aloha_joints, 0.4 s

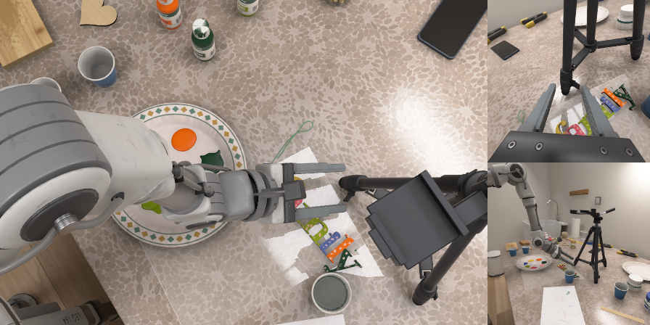R joints -5 66 -5 105 -155 46 17, 635 -78 794, 77 -32 -56, -51 -83 -22, 49. Torso joints 329. Camera 438 -121 1634, 12 18 -98, 84 -55 0
[-0.081, 1.154, -0.096, 1.835, -2.711, 0.804, 0.288, 0.61, 0.329]

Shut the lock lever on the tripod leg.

[-0.091, 1.156, -0.095, 1.816, -2.691, 0.789, 0.274, 0.61, 0.329]
